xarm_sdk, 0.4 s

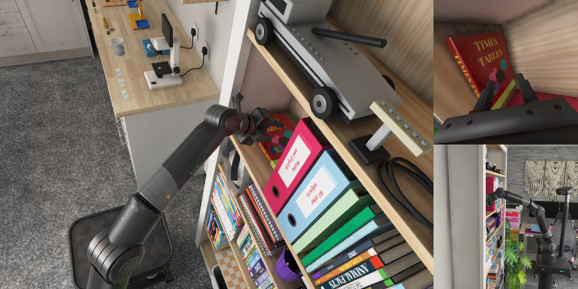R 364 -658 1426, 2 -86 -51, 1 -51 86, 50. Camera -65 -210 2067, 53 -32 -79, -37 -92 12
arm.set_servo_cartesian([363.8, -658.5, 1425.6, 120.4, -0.2, 0.9])
arm.set_gripper_position(386)

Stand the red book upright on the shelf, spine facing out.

arm.set_servo_cartesian([363.5, -694.4, 1417.9, 119.7, -0.3, 1.4])
